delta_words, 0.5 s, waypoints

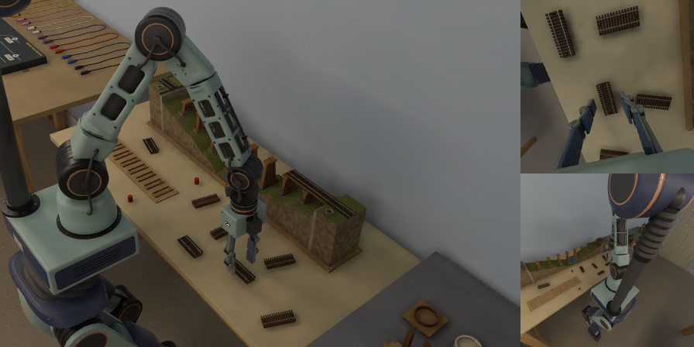R 14 1069 1029, 0 100 0, 76 0 65, 52. Base. Camera 1112, 4 61 79, 100 -6 0

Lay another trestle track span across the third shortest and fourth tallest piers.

R right 1 down 19 near 1 tipaway 0 B500500500
